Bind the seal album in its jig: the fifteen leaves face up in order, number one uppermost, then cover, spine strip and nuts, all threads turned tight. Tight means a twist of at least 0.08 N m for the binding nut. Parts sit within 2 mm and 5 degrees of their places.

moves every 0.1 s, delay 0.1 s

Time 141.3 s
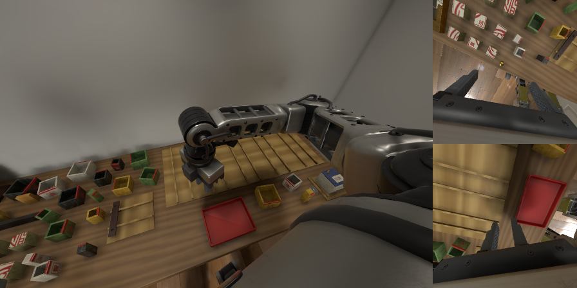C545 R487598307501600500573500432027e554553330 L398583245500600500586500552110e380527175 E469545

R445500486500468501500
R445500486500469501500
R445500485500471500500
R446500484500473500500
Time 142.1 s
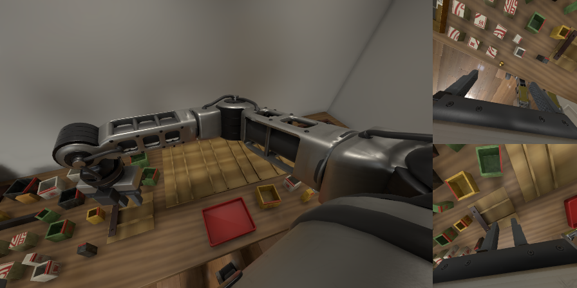C545 R440598294501600500599499512027e507548321 L398583245500600500586500552110e380527175 E469545

R464521490500488501500
R479523495500493501500
R492520499
R499513501
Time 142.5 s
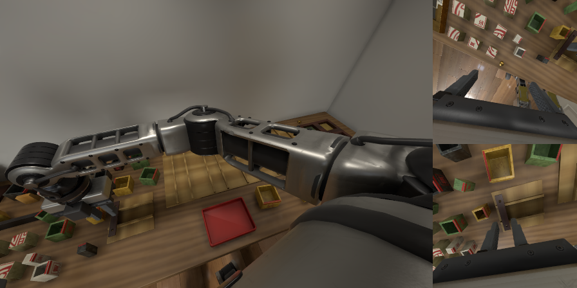C545 R425605290501600500595499530027e494548310 L398583245500600500586500551110e381527175 E469545

R501505500
hold
hold
R501509499500499500500
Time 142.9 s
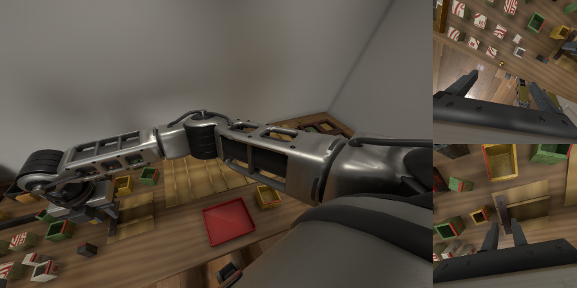C545 R425608290500600500595500530027e494550310 L398583245500600500586500551110e380527175 E469545

R502517498
R502518498500499500500
R501512499
R500506500
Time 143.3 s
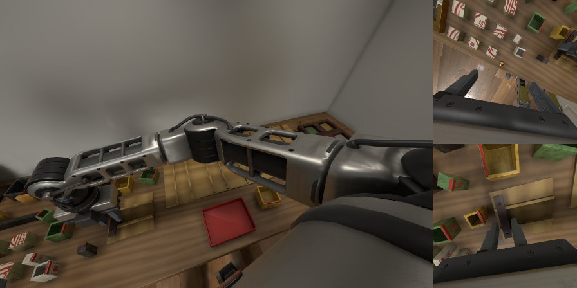C545 R425613289500600500595500531027e494552309 L398583245500600500586500552110e380527175 E469545

hold
hold
R500500500500500500488
hold
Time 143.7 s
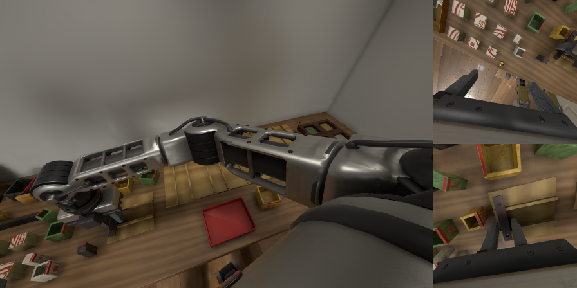C545 R425615289500600500595500531027e494553309 L398583245500600500586500552110e380527175 E469545

hold
hold
R500498500
R500487500
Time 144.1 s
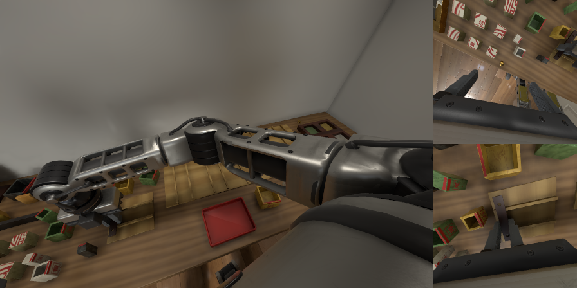C545 R425615289500600500595500531017e494553309 L398583245500600500586500552110e380527175 E469545

R502474501
R510463503500501500500
R522460506500502500500e517488521
R537471509500505500500e530495527
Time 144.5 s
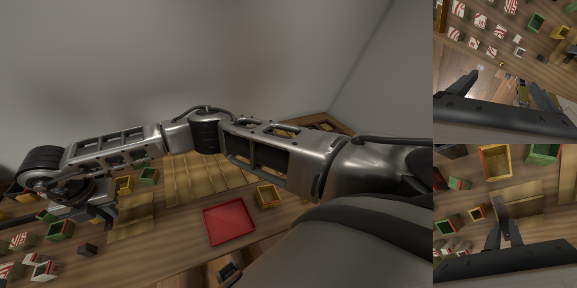C545 R428603290500600500595500531017e496549312 L398583245500600500586500551110e381527175 E469545

R549487512499508499500e540504528
R555497514499510499500
R556500514500511499500
R556501513500512500500
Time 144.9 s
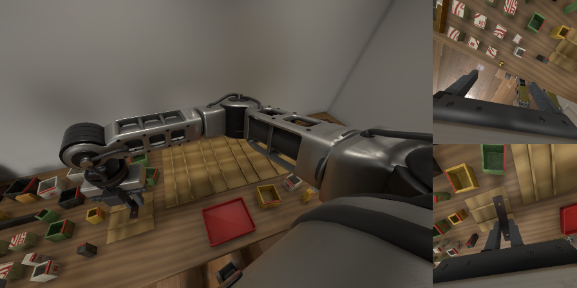C545 R448597295500600500598500519017e512548324 L398582245500600500586500552110e380527175 E469545

R556501513500513499500
R556501513499515499500
R555501513499516499500
R556502513500516499500
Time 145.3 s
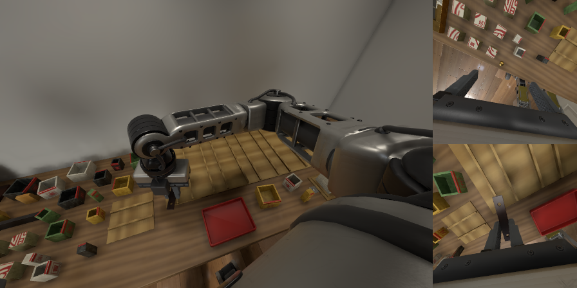C545 R472597301499600500600501499017e534550331 L398582245500600500586500552110e381527175 E469545

R556501512500517499500
R556501512500518500500
R555501512500518500500
R555500512499518499500
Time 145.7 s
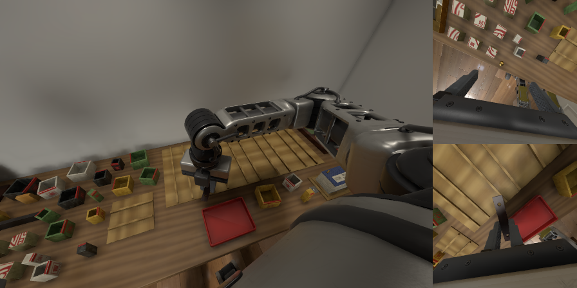C545 R496597306499600500597501474017e561548330 L398582245500600500586500552110e380527175 E469545

R555500512499518499500
R556500511500518499500
R556500512500518500500
R555500512500519500500
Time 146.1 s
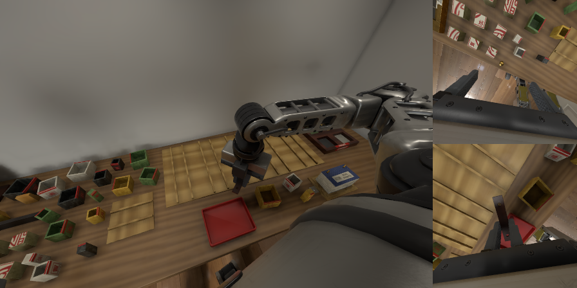C545 R522597312499600500584500446017e594537315 L398582245500600500586500552110e380527175 E469545

R555500511500518499500
R556500511500517499500
R556500511500517499500
R556500511500517499500
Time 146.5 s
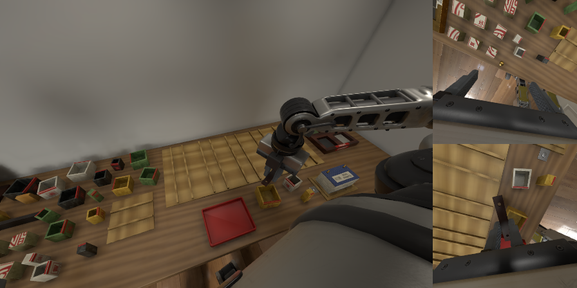C545 R543597316500600500570500429017e608526299 L398582245500600500586500552110e380527175 E469545

R556500511500516500500e516471452
R556500510500515500500e512477454
R556500510500514500500
R556500510500513499500
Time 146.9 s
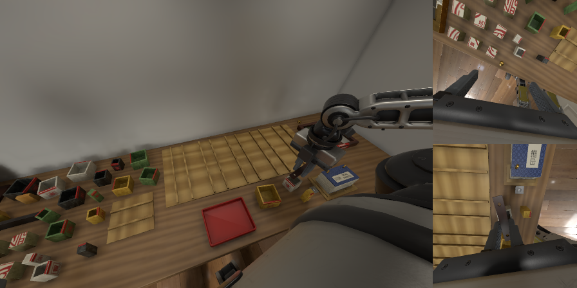C545 R567597320500600500551500414017e616513279 L398582245500600500586500552110e380527175 E469545

R555500510500512499500
R551501509500511500500
R546503508500509500500e501498487
R533506506500506499500
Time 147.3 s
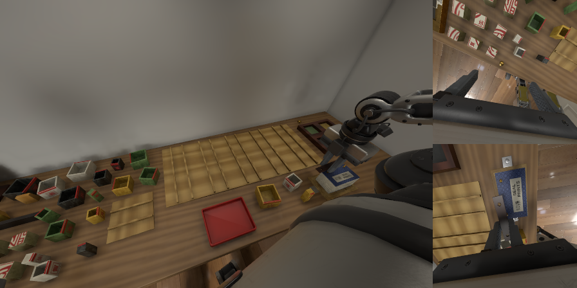C545 R589597324500600500536500407017e616507268 L398582245500600500586500551110e380527175 E469545

R520508503500504499500
R508506501
hold
hold
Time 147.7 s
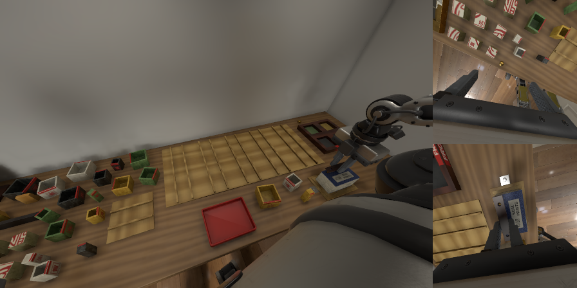C545 R597600325500600500531500405017e617508267 L398582245500600500586500552110e380527175 E469545

hold
R500501500
R500503500
R500505500
R499506500
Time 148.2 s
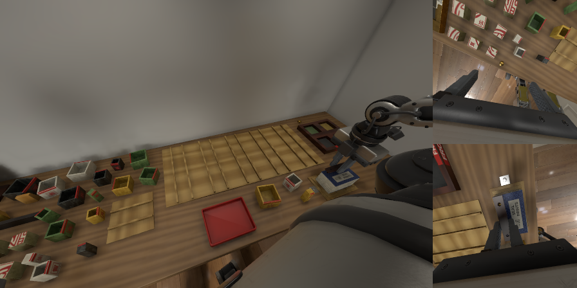C545 R597601325500600500531499405017e617508267 L398582245500600500586500552110e380527175 E469545

R500504500
R500503501
hold
R500500500
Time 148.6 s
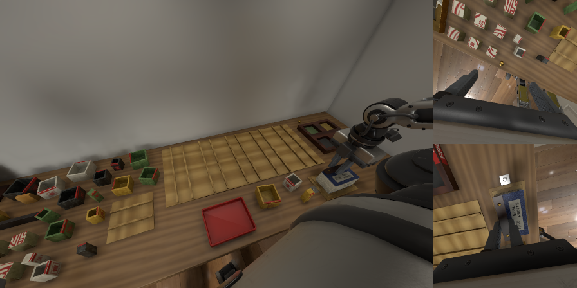C545 R597602325500600500531499405017e617508268 L398582245500600500586500552110e380527175 E469545

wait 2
R500502500 L499506499500491500460
R500504500500500500510 L498513498500482500460
L498517497500474500460
R499499500 L498517498500469500460
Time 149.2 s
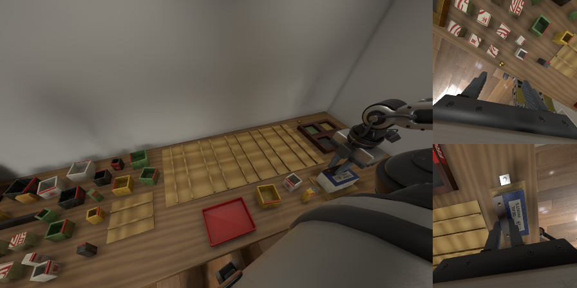C545 R597603325500600500531500405028e617508269 L398585245500600500579500562070e381527175 E469545

R494489500 L498517498500465500500
R486480500 L498517498500463500500
R469477500 L498517497500461500500
R454480500e501505508 L498517498500461500500
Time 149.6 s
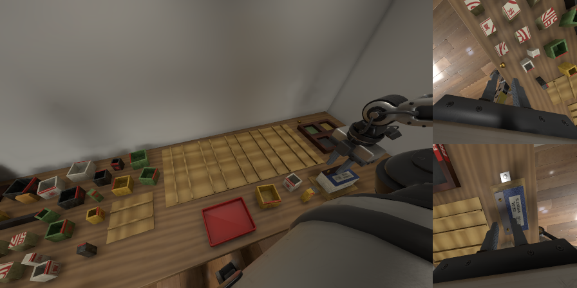C545 R594599325500600500531500405027e616507268 L397592244500600500539500592030e381529174 E469545

R446484500 L498517499500464500500
R444486501 L499517499500469500500
R444487500500500501500 L499519499500476500500
R444487500 L500520499500482500500
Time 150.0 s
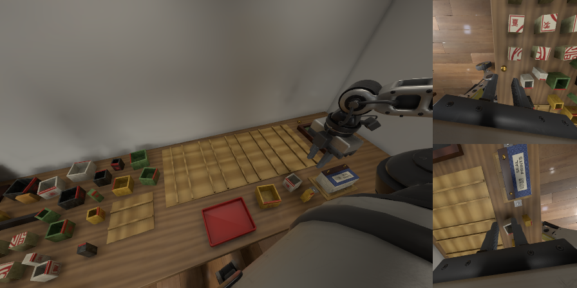C545 R570591326501600500531500405027e616512278 L396601243500600500484500599030e381530175 E469545

R444487500 L500520500500490500500
R444488500 L500519500
R447488500 L500512500
R453489500
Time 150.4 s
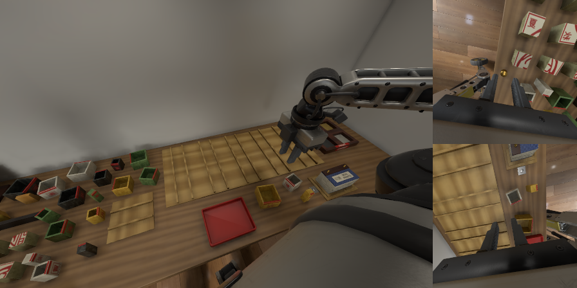C545 R549586325500600500531500405027e612520292 L396608243500600499471501596030e380531176 E469545

R464492500
R476495500
R488497500
hold
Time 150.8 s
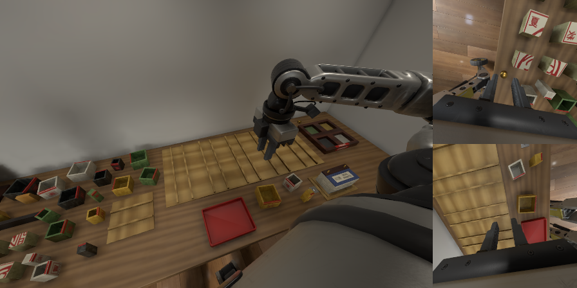C545 R533582325500600500531500405027e603530307 L396609243500600500471500596030e380532177 E469545

hold
hold
hold
L500511498
L500521497
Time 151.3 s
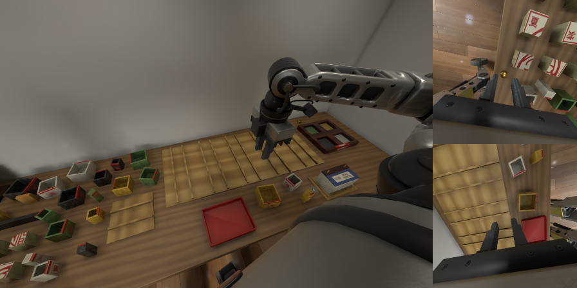C545 R532582325500600500531500405027e602531308 L396609243500600500472500596030e380532177 E469545

L501521498
L500514499
L500507500
hold
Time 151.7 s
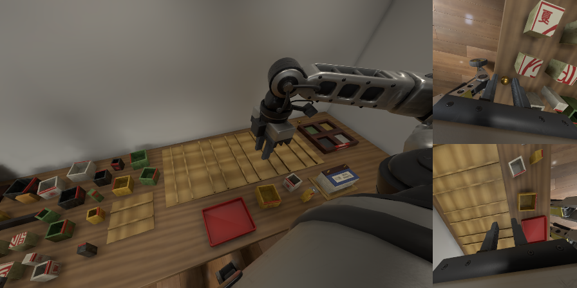C545 R532582325500600500531500405027e602531308 L396617242500600500472501596030e380533178 E469545

hold
L500500500500500500480
hold
hold
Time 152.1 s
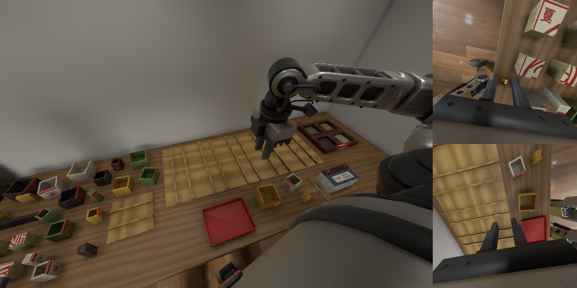C545 R532582325500600500531500405027e602530308 L396618242500600500472500596022e380534179 E469545

hold
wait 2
L500498500500500500504
L500490500
L500479500
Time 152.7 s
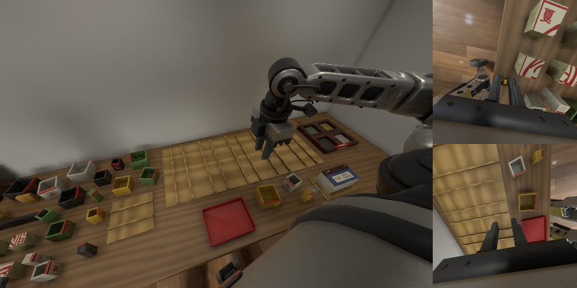C545 R532582325500600500531500405027e602530308 L396617242500600499472501596017e380534178 E469545

L501466502
L504456504
L511455511500502500500
L518460518500504500500e493495519
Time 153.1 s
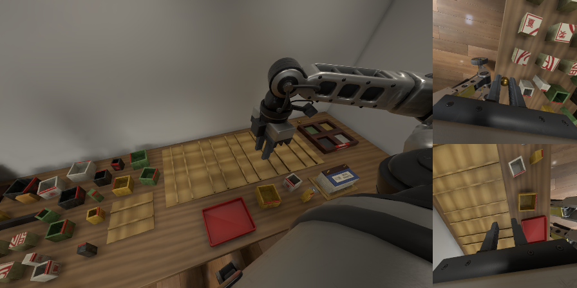C545 R532582325500600500531500405027e602530308 L397601244500600500472500596017e381531175 E469545

L525466525500505500500e489496534
L528472528500506500500e488495540
L527477527500506500500
L523481524500506500500
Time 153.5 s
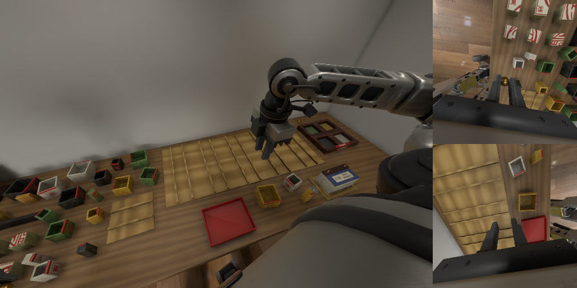C545 R532582325500600500531500405027e602530308 L408587254500600500480500598017e377529187 E469545

L517486518500505500500
L511491512500504500500
L506496506500503499500
hold
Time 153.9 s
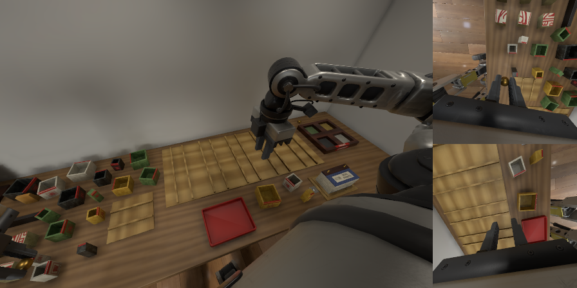C545 R532582325500600500531500405027e602531308 L415582261500600500486500599017e375527200 E469545

hold
L500500500
B499500499
B494500494
B483500484
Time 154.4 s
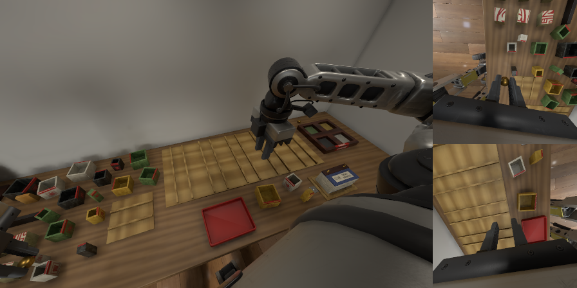C545 R532582325500600500531500405027e602530308 L415582261500600500487500599017e375527201 E469545

B470501473
R502500499 B458501462
L501499499 B449502453
B442503446
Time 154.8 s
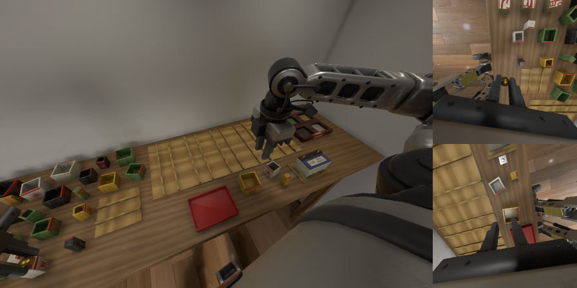C545 R532582326500600500531500405027e599530312 L415582261500600500487500599017e374527201 E469545

R501499499 B437504442
L500500500 B434504440
B435503440
B438503442
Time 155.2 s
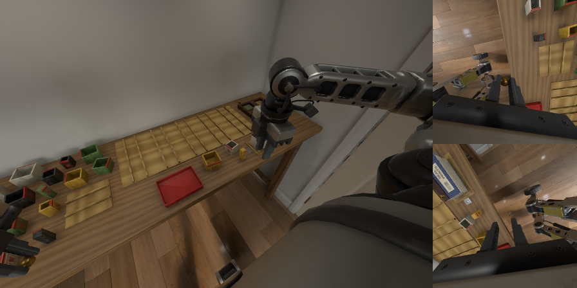C545 R532582325500600500531500405027e598530313 L415582261500600500487500599017e374527201 E469545

B443503447
B450503454
B460502463
L499500500 B471501473
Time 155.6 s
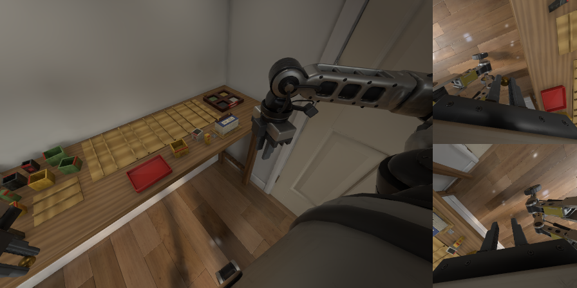C545 R532582326500600500531500405027e600530311 L415582262500600500487500599017e374527202 E469545

B484500484
R498501501 B497500492
B510500489
L499501501 B522499476
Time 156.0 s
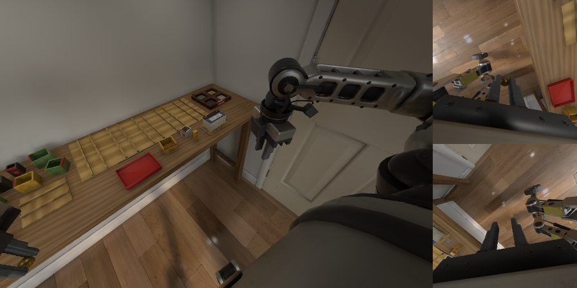C545 R532582326500600500531500405027e602530308 L415582261500600500487500599017e375527201 E469545

B533498459
R501501501 L500500502 B543498446
R501500501 B551497436
B556497430
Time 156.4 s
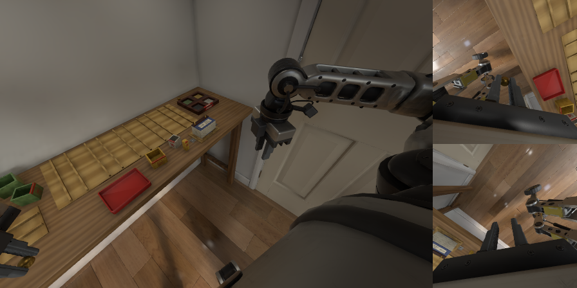C545 R532582326500600500531500405027e602530308 L415582261500600500487500599017e377527196 E469545

L501500501 B559496427
B558496427
B555496431
B549497438
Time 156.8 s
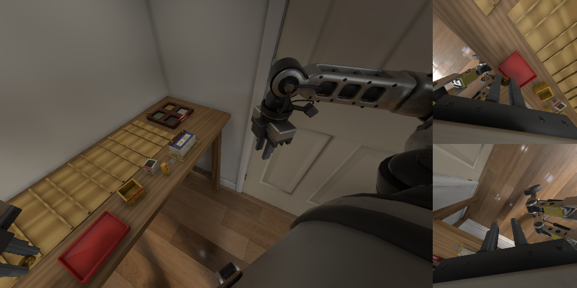C545 R532582325500600500531500405027e602530308 L415582261500600500487500599017e377527195 E469545

B541498449
L500500499 B531499461
B519499476
R500500499 B508499491
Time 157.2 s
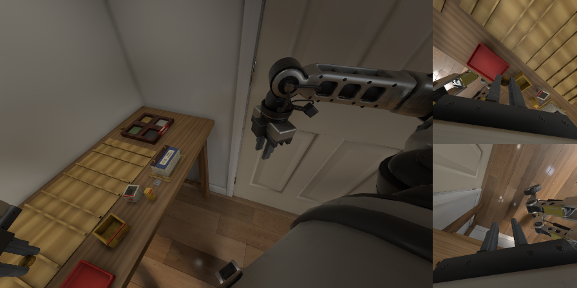C546 R532582325500600500531500405027e602530307 L415582261500600500487500599017e376527199 E469545

L500499498
hold
R499500500
hold
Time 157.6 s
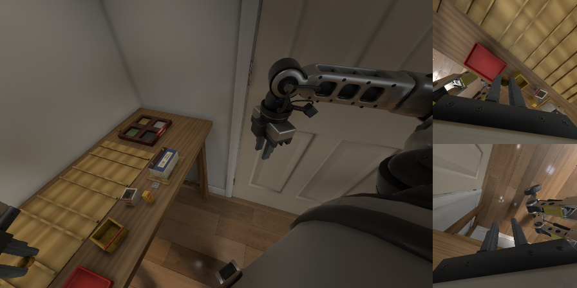C545 R532582326500600500531500405027e602530308 L415582261500600500487500599017e375527201 E469545

L500500500
hold
hold
L505502511500498500500
L510503523500495500500
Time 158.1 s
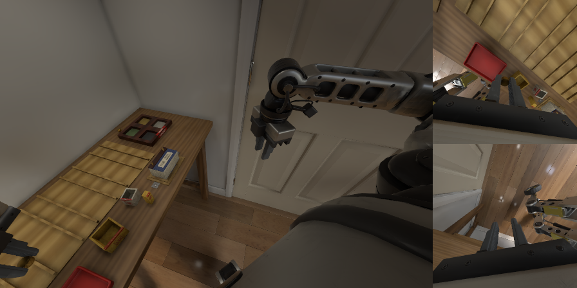C545 R532582326500600500531500405027e602531308 L415582262500600500487500599017e375527201 E469545

L514505536500493500500
L518507545500492500500
L520508550500491500500
L521507550501490500500
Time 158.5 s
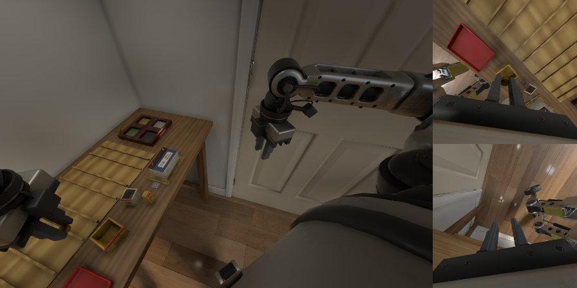C545 R532582326500600500531500405027e602531308 L422584278500600499476501597017e377529218 E469545

L520507550501489500500e520502550
L520507550501489500500e522501546
L520507550501489500500
L520507550501489500500
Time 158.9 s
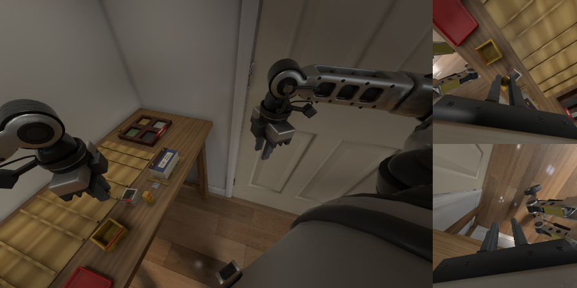C545 R532583326500600500531500405027e602531308 L430588299500600499461501592017e385530240 E469545

L520507550501489500500
L520507550501489500500
L519507547501490501500
L516506541501491501500
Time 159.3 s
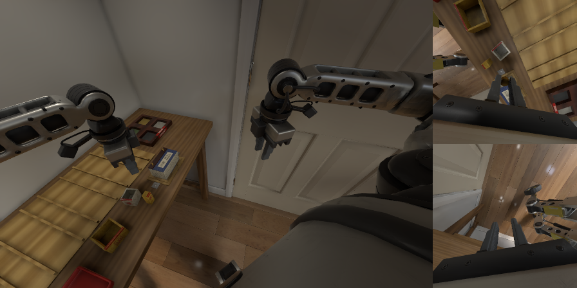C545 R532583326500600500531500405027e602531308 L439591320500600500447501585017e399533257 E469545

L511504530501493500500
L507503520501495500500
L503501510500497500500
L501500504
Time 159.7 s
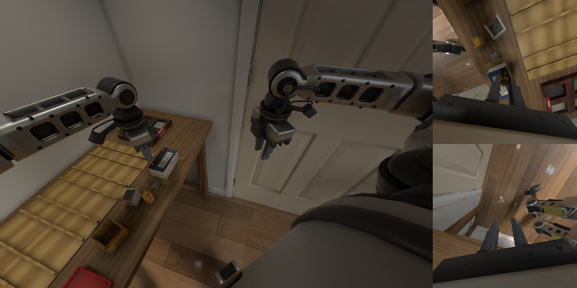C545 R532582326500600500531500405027e602531308 L444593332500600500439500579017e411534267 E469545

hold
L499500500501500500500
hold
hold
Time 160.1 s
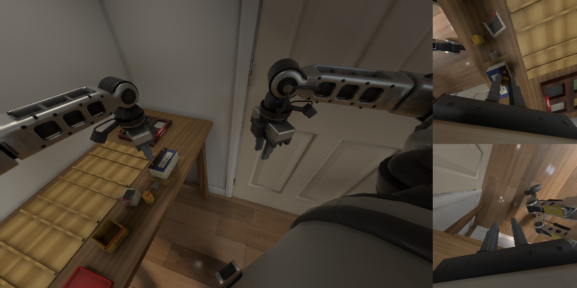C545 R532583326500600500531500405027e602531308 L444593332500600500439500579017e412534267 E469545

L499509498
L498518497e499505500
L498519498
L499514500
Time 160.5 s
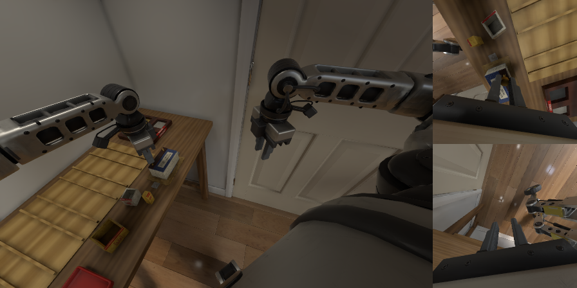C545 R532582326500600500531500405027e602530308 L443597331500600500439500579017e412535267 E469545

L500510500
L500508500
hold
hold
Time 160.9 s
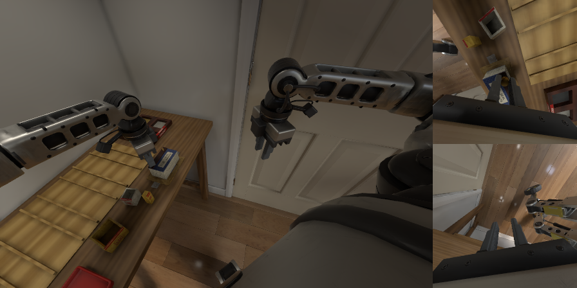C545 R532582326500600500531500405027e602531308 L443600332500600501439500579017e412537267 E469545

hold
L500504500500525500500
L500504500500549500500
L500504500499560500500
L500504499499561501500e502497502
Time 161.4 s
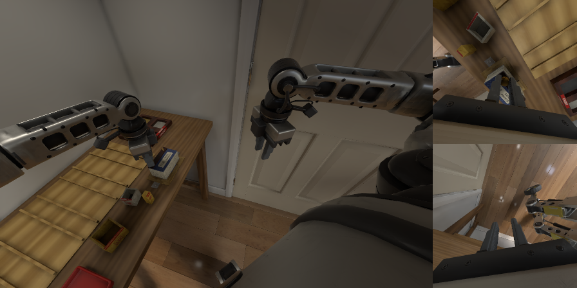C545 R532582326500600500531500405027e602531308 L443600332500600501469499595017e412537267 E469545

L500504499500561501500
L499501500500561500500
L499499500500561500500
L499499500500557500500e501497502
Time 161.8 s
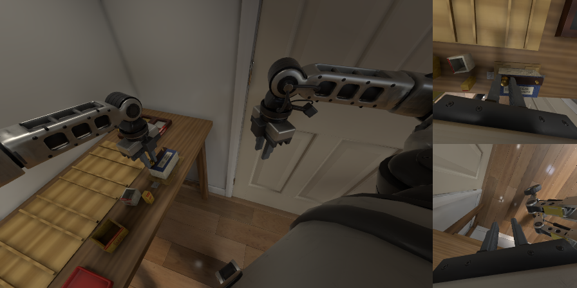C545 R532582326500600500531500405027e602531308 L443601332500600500554500584017e412537267 E469545

L499499500500536500500
L499499499500514500500
hold
hold
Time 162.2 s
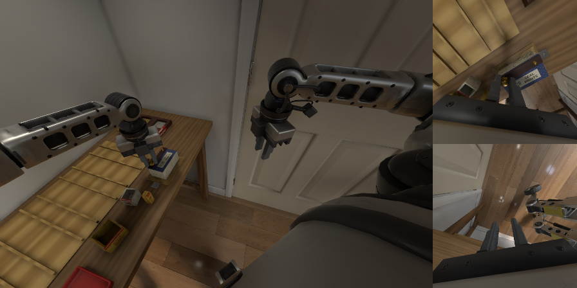C545 R532582326500600500531500405027e602531308 L443602332501600501590499543017e412537267 E469545

L499500500
L499501500499503501500
L499501499499522501500
L499501499500543501500
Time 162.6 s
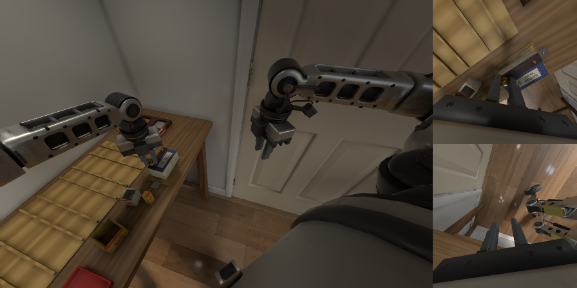C545 R532582326500600500531500405027e602531308 L443602332500600500593500538017e412537267 E469545

L499501499500553500500
L499501499500555500500e500497501
L499501499500556501500
L498501499500556501500
